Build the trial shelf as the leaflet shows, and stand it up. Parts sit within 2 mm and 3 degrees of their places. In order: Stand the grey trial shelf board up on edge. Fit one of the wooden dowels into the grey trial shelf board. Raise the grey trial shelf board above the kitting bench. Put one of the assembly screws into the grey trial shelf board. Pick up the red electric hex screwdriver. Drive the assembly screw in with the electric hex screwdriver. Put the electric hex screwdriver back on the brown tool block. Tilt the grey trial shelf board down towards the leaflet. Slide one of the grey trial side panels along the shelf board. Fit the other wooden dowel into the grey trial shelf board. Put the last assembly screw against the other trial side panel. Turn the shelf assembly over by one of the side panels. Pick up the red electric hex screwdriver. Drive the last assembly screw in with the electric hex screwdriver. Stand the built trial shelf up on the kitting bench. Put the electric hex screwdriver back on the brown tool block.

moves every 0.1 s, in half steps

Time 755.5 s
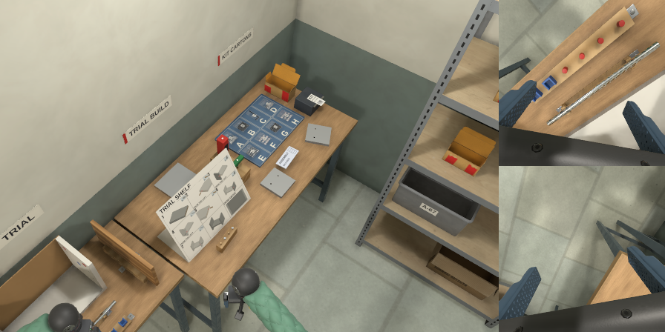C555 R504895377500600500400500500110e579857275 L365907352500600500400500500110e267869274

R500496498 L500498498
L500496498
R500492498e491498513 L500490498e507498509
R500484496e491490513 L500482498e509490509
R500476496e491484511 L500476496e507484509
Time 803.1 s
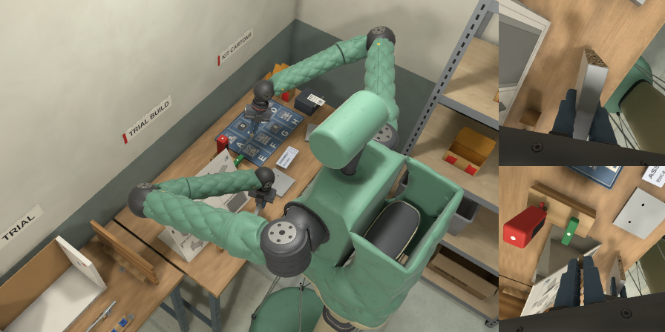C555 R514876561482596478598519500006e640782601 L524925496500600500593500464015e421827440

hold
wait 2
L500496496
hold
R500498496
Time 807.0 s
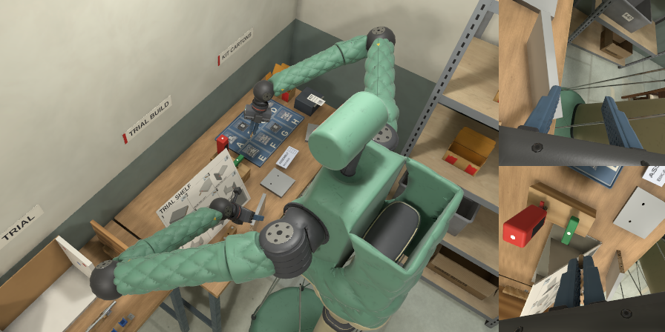C555 R514876561482596478598519500006e640782601 L519907473569566528566457438052e404828368

L489504469530488481500
L489508471531486485503
L490514475533482489500
L490520477533480491500e544544406
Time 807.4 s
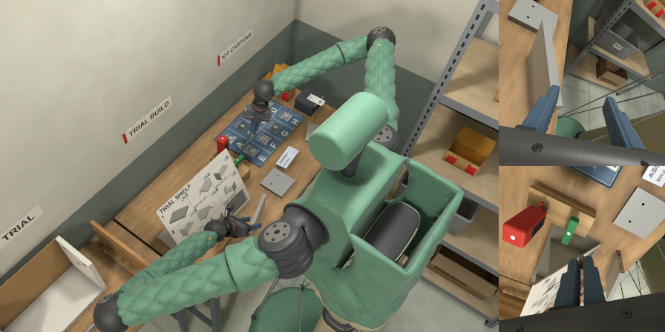C555 R514876561482596478598519500006e640782601 L516909467572549550568464436055e410834345

L492522483528482495500
L493522487522484500500
L495522488520484502500e556556429
L495522492518484502500e553550441
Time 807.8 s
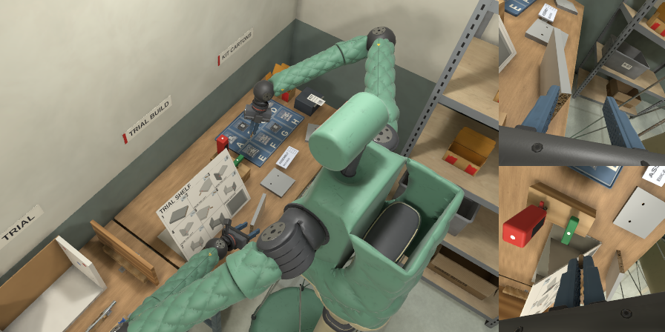C555 R514876561482596478598519500006e640782601 L514914464565537566576474440055e421844328

L495522494514486503500
L496522496512486505500
L498522496512486505500e562552452
L498526496512486505500e568554452
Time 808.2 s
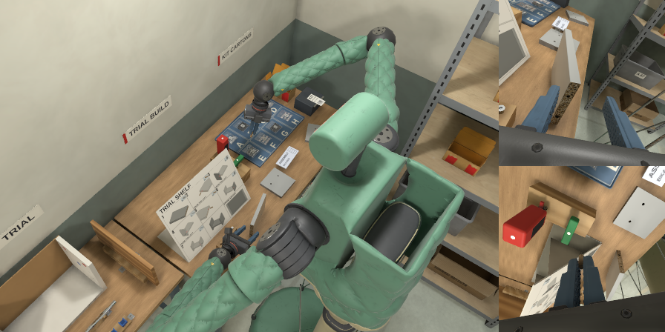C555 R514876561482596478598519500006e640782601 L513920464557532576582482446055e432853317

L498530498513486507500e570554457
L498530500513484507500e575554459
L496532500513484507500e583556460
L496538500511484509500e591560462
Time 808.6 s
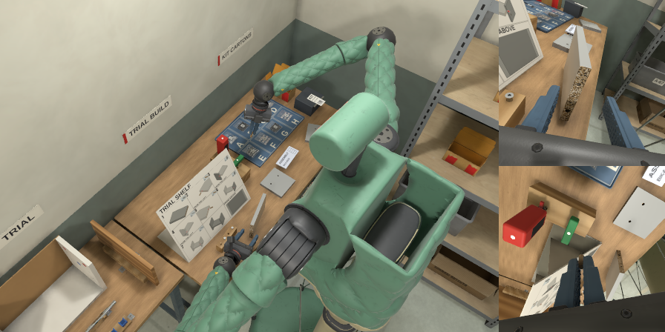C555 R514876561482596478598519500006e640782601 L512927464547527584588491454055e449865307

L498542502511482511500e599562467
L498542504511482511500e600556473
L498524502507488507500
hold
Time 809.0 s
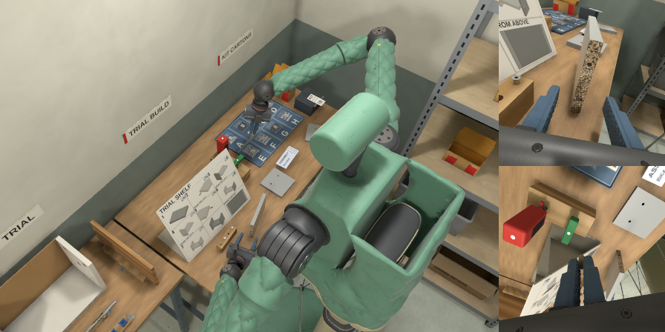C555 R514876561482596478598519500006e640782601 L512935465535524590593500464055e468875300

hold
hold
L507502513
L515506529
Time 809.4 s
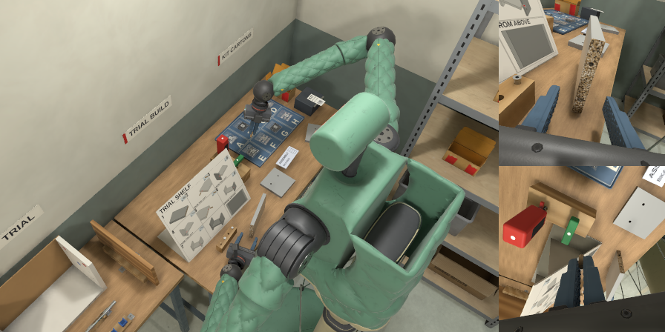C555 R513877561482596478598519500006e639782601 L512935466535524591593500464055e468876302

L518510541
L520510544
L520510548
L518510545
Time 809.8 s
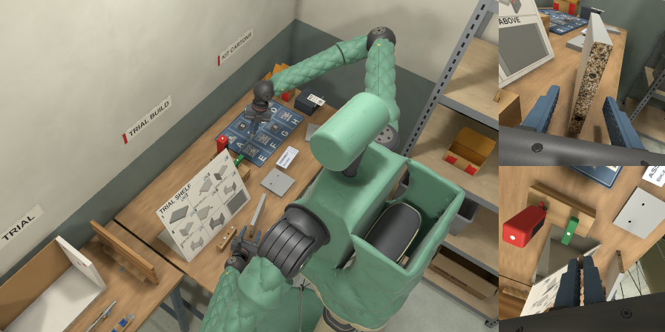C555 R514876561482596478598519500006e639782601 L516938476535524591593500464055e466882312

L511506527
hold
hold
L499498494500498500460
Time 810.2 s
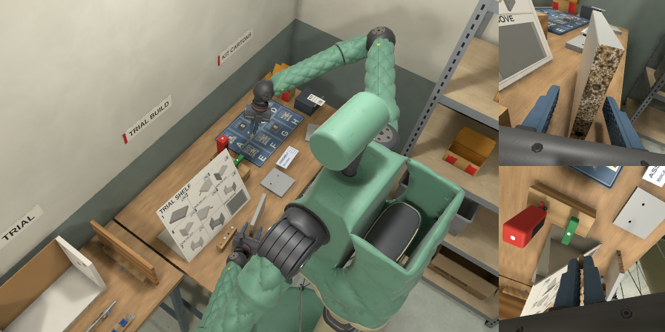C555 R514877561482596478598519500006e639782601 L517939480535524591593500464055e465884316

L500498496500498500460
L502498498500500500460
L500498500500500500468
L500498498
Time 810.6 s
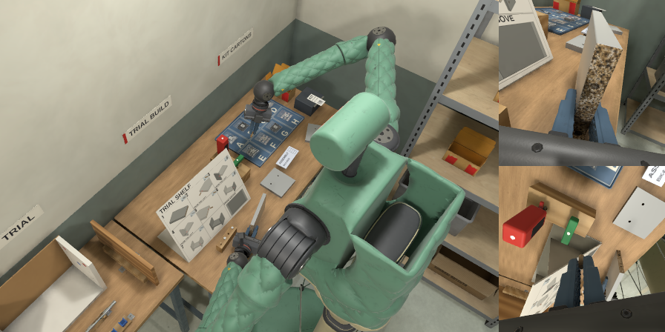C555 R514876561482596478598519500006e640782601 L517939480534525591594500465016e465884316

hold
hold
hold
L500474498
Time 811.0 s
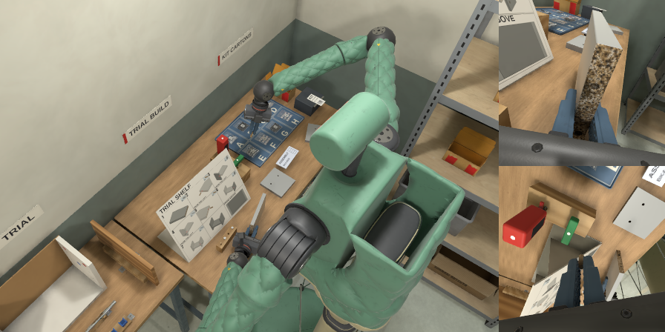C555 R514876561482596478598519500006e639782601 L517939480534525591594500465015e466884315

L500450498
L500442498
R497496490498500502500 L498444496502502498500
R484490457485498507500 L485426487503502490500
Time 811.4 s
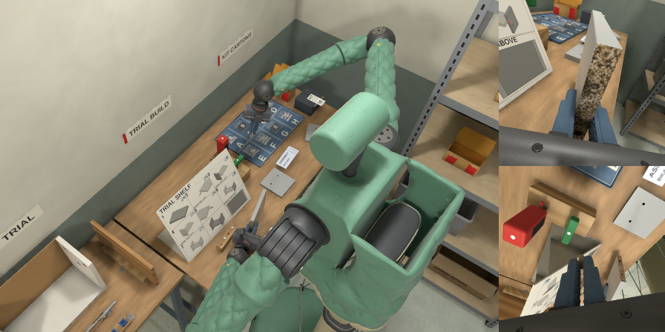C555 R513876560481596477598519500006e639782601 L517928480534525591594500465015e455878317

R469484421473498513500 L470410479504504482500
R461482401467496515500 L453406468504504478500
R461482399465496515500 L440416461504504478500
R459482399463496517500e462532505 L430424456504504478500
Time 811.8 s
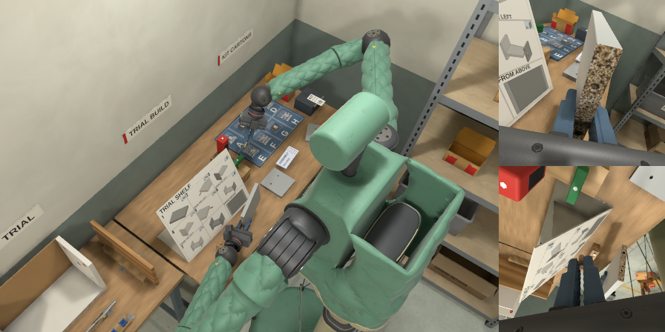C555 R506874542473586456596528497006e635787602 L507910474540518590592486462015e449866309

R459480401463496517500e460532506 L425430453504504478500
R461482405465496515500e458540504 L426436455504504478500e501450448
R461484403463496515500e454550502 L423438453504504478500e496446454
R463486405463498517500 L423444453504506478500
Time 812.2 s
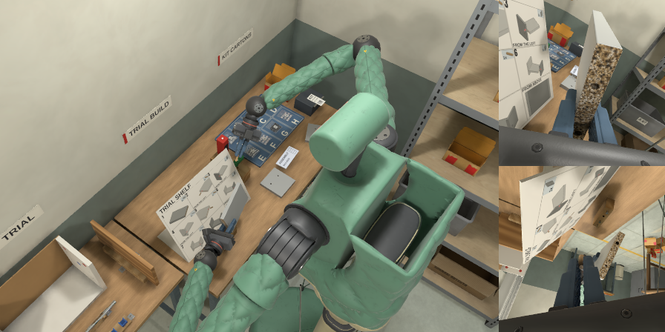C555 R497870521466568435592537491006e627794602 L491896464545509589587472459015e448854296

R461486403463498517500 L419444449502506478500
R461486405465498517500 L417446449502506480500
R463488407465496517500 L419448451502506478500
R466494409465496517500 L421450451502508478500
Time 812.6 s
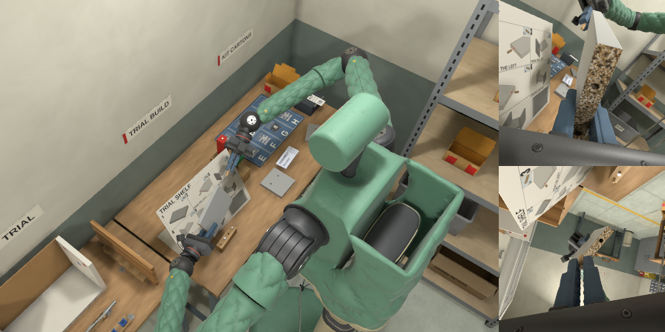C555 R488868501461544419588545482006e618810601 L473885453550501586579459454015e446839288

R466498409465498515500 L425454453500508480500e479444486
R469506423477500510500 L457470474e486468495
R474510438489500507500 L487488493502500496500e494496505
R489506465 Le499510508
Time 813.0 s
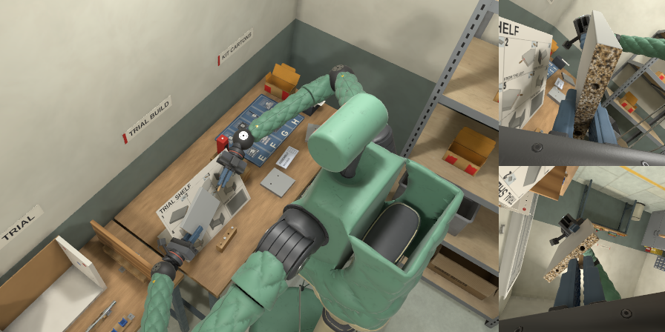C555 R480869484459526413584548475006e609828596 L462879446553496585573451452015e443830285

hold
hold
hold
hold
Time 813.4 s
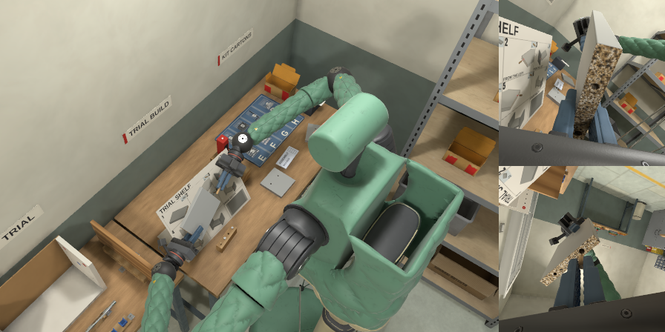C555 R480870483459526413584548475006e608829596 L462879447553495585573451452015e443830285

hold
L504498502
R504498502 L506498503
hold
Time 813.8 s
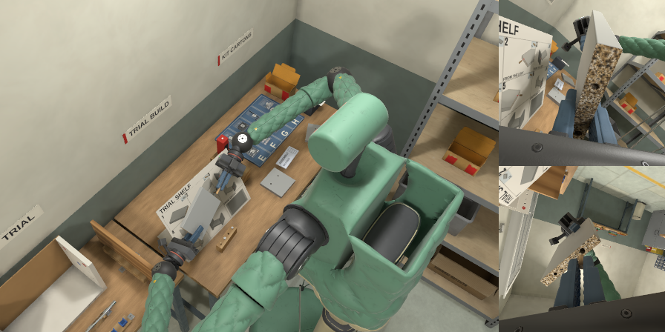C555 R480870483459526412584548475006e607829596 L462879447553495585573451452015e443831285

hold
hold
R502500496
R499502492
R497504490
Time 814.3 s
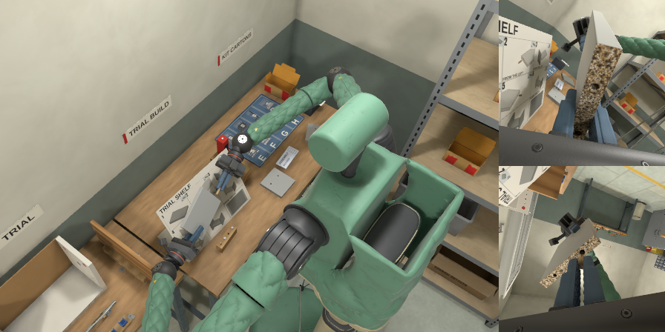C555 R480870482459526412584548475006e607830596 L462879447553495585573451452015e443831285

R497504490
R499502490
R499500490500500500500
R497500488
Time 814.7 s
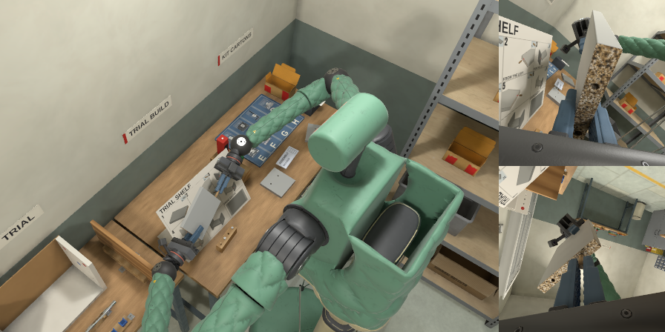C555 R478871480459526412584548475006e604830595 L462879447553495585573451452015e443831285

R497502488
R497502486
R497502484
hold
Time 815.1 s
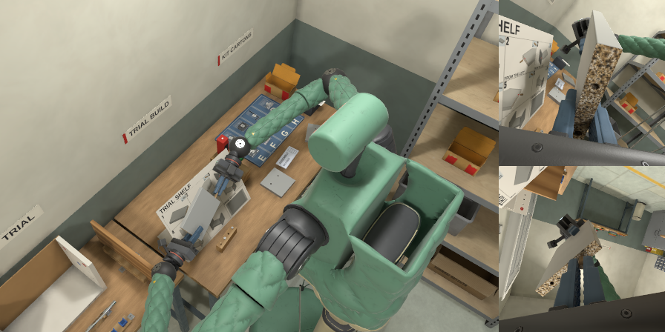C555 R477872478459526412584548475006e602831595 L462880447553496585573451452015e443830285

hold
hold
R502498496
R504496500
R504496502
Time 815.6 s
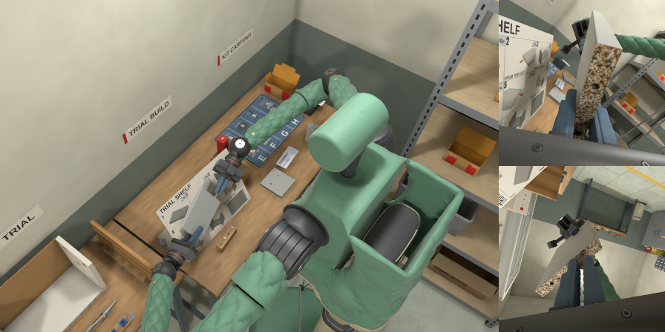C555 R477872478459526412584548475006e602831595 L462879447553496585573451452015e443830285

R504496504500500500512
hold
R504498502
hold
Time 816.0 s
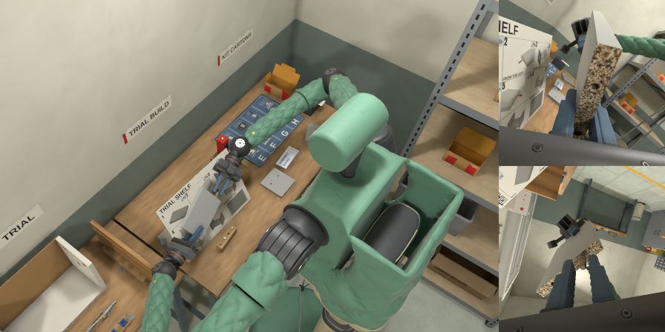C555 R477872478459526412584548475018e602830595 L462879447553495585573451452015e443831285

hold
R509494509
R514494517
R521500512
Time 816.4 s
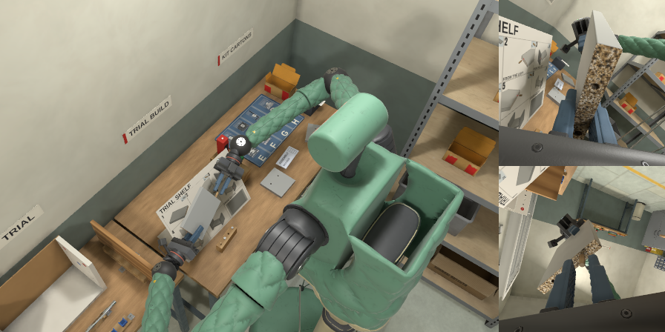C555 R479871480459526412584548475018e605830595 L462879447553495585573451452015e443831285

R526508500
R517506492
R505502489
R497500488 L502496502502500500500
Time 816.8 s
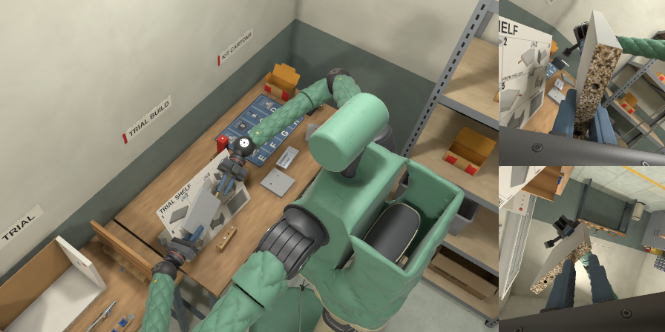C555 R482873479459526412584548475018e607831595 L462879447553495585573451452015e443831285

R497502488500498500500 L505496506
R497502486 L509494509
R498502482 L513492513
R498502478 L513490515504500500500
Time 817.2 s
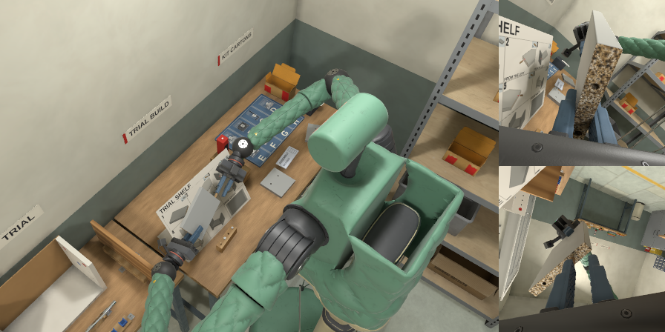C555 R481873478459526412584548475017e605831595 L462880447553495585573451452015e443831285

R496504474 L516490517
R493504472502496498500 L516490519504498498500
R493506470 L516488521
R491506467 L516488525
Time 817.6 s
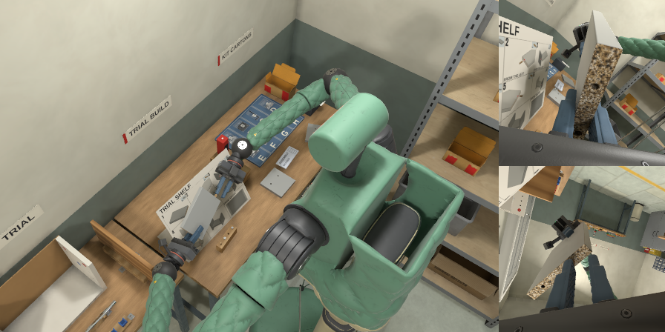C555 R480874477460527412584548476018e603831595 L462880447552495585573452452015e444832285

R493506465 L518486526
R493504467 L520486526
R495504468
hold
hold
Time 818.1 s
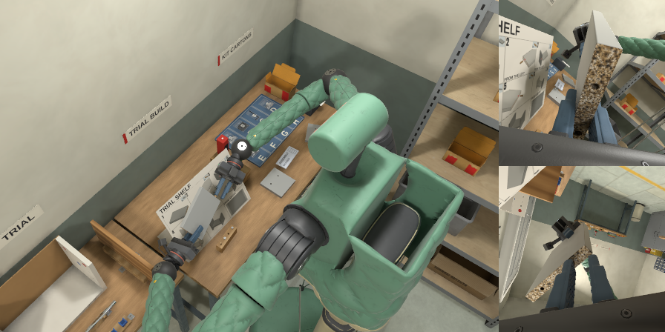C555 R479874476459527413584548476017e603831595 L462880447552495585573451452015e443832285

R498502474 L516488519
R500500482498498500500 L513490513504500500500
R503498492 L509492505502500500500
R506494501 L506492499500502500500
